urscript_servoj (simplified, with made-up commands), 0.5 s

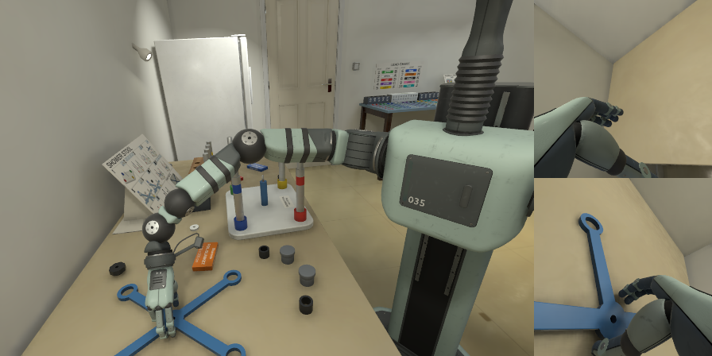R joints 103 43 37 57 12 -46 -97, 602 -348 18, -1 0 -100, 58 82 -1, 64, tips 12 1 104, 20 78 105, 5 77 105, -9 33 55. L joints 154 47 57 115 71 -11 -25, 473 234 294, 0 0 -100, -100 0 0, 81, tips 13 10 103, 18 -89 104, 3 -89 105, -11 -90 102. Torso joints 593. Base. Camera 706 113 521, -61 -68 -40, -73 68 -5
right: servoj([1.7998, 0.7482, 0.6418, 0.9956, 0.2075, -0.7944, -1.6964])
right: rq_move(53)
right: set_thumb([0.012, 0.001, 0.104])
right: set_index([0.020, 0.078, 0.105])
right: set_middle([0.005, 0.077, 0.105])
right: set_ring([-0.009, 0.033, 0.055])
left: servoj([2.6943, 0.8234, 0.9922, 2.0129, 1.2405, -0.1958, -0.4416])
left: rq_move(0)
left: set_thumb([0.013, 0.010, 0.103])
left: set_index([0.018, -0.089, 0.104])
left: set_middle([0.003, -0.089, 0.105])
left: set_ring([-0.011, -0.090, 0.102])
set_torso([0.593])
set_base([0.000, 0.000, 0.0000])

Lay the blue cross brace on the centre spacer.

right: servoj([1.7859, 0.7468, 0.6451, 0.9874, 0.1980, -0.7917, -1.6970])
right: set_ring([-0.009, 0.034, 0.054])
set_base([0.000, 0.000, -0.0001])
